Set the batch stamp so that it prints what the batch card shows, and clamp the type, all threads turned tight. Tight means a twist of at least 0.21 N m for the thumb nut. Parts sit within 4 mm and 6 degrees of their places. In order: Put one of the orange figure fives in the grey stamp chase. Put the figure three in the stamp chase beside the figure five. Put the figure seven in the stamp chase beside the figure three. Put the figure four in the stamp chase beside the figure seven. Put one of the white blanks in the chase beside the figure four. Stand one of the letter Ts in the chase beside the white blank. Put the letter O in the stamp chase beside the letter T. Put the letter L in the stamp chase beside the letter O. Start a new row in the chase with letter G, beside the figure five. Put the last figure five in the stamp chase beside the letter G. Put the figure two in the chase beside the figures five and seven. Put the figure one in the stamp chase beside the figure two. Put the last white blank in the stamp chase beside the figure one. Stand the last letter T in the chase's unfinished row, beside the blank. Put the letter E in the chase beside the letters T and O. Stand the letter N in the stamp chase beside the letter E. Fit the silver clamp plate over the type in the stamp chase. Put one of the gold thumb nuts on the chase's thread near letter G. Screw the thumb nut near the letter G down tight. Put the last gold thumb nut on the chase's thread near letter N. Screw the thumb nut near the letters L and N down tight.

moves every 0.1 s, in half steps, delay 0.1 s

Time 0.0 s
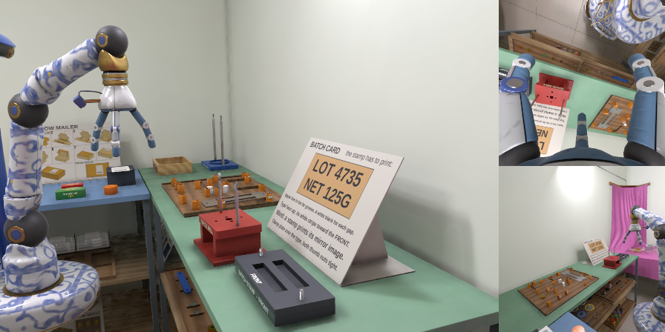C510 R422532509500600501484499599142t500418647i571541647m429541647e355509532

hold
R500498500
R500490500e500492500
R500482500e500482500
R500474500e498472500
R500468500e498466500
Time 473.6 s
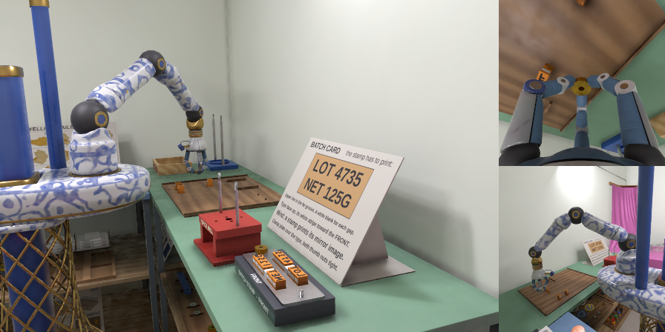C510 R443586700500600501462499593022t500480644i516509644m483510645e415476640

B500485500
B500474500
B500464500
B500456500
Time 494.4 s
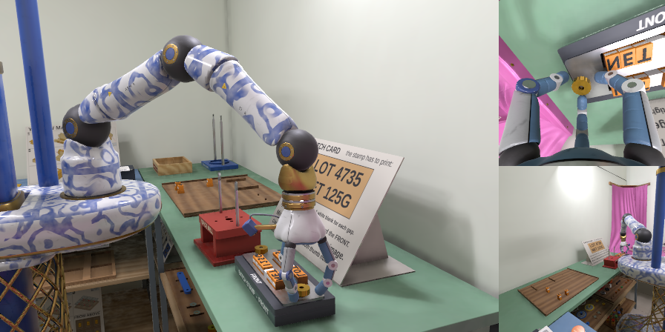C510 R525589428502600491536507593045t500469647i523518646m473516647e469483475

R496502499498390510500t500509500i496493501m508495500
R500500500499398508500t500505500i498498500m503498500e489498483
R500500500498436506500t500508497i490494496m510494496
R500500500499478502500t500502500i497499500m502498500
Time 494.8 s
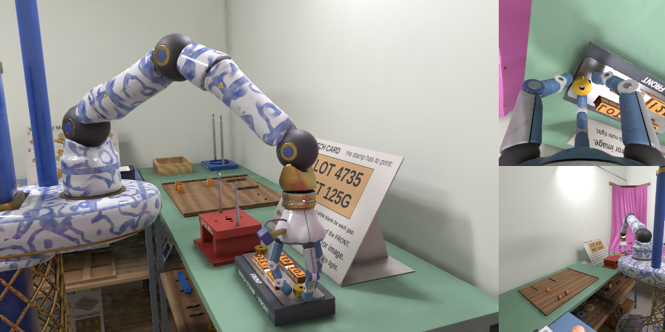C510 R524589428501600491468509594032t500476646i521512646m479512646e466483472

Rt500504500i497498500m504498500
R500498500501508498500i503502501m497501501
R500500500501546496500t500504498i494496497m506496497
R500500500501588492500t500511494i483490491m516490491
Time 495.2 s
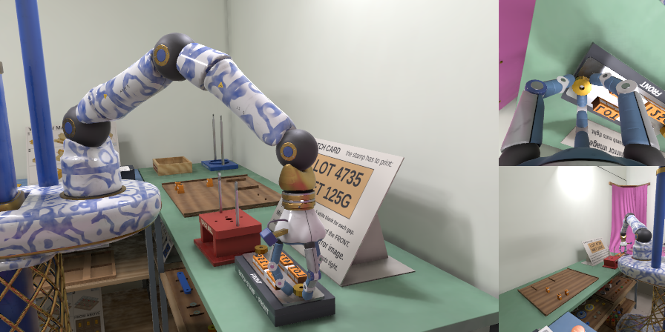C510 R524589428502600492480508598027t500479646i519511646m481511646e467483472

R500500500501606492500t500519490i475485485m525485485
R498498499502610490500t500522488i472485481m527485482
R498498499502610490500
R497498501501612492500
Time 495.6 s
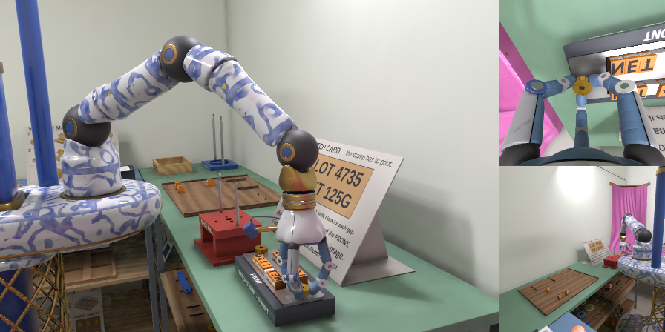C510 R524589428502600492558506581022t500481645i517510645m484509645e470484477

R499498502501612492500
R499498502500610489500i473484482
R499498502500610489500
R500498500502610490500
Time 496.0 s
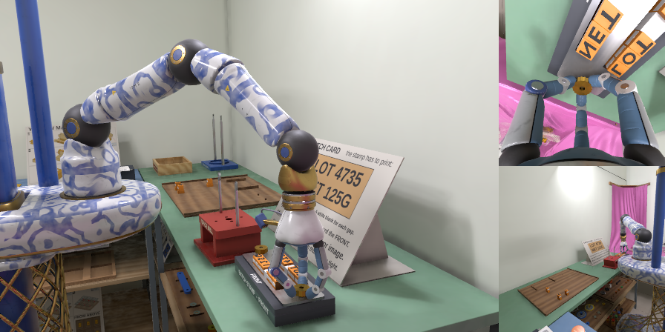C510 R524589428501600491599500511022t500482645i517510645m483509645e473485482

R500498500502610490500e516512527
R500498500500610489500
R500498500500610489500
R500498500500610489500
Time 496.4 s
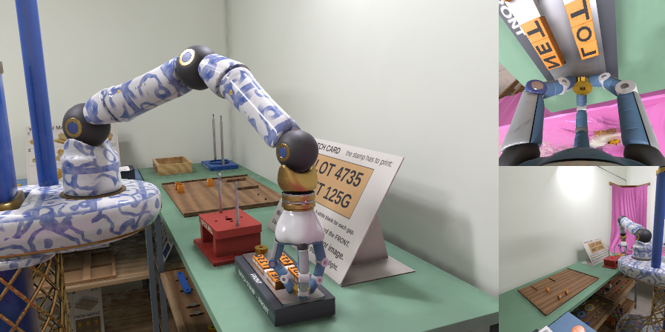C510 R524589428501600492582494443022t500482644i517510645m484509645e476488486

R501498498499612491500
R503498499499610491500t500519490i472483480m527485481
R501498498500610489500
R501498498500610489500
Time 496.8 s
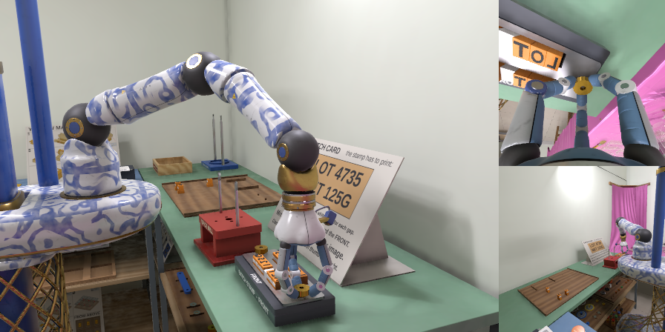C510 R524589428501600492512492401022t500482644i518510645m484509645e478491490

R501498498500610489500e511518521
R501498496497612490500
R499498496497612490500
R499498496499610491500
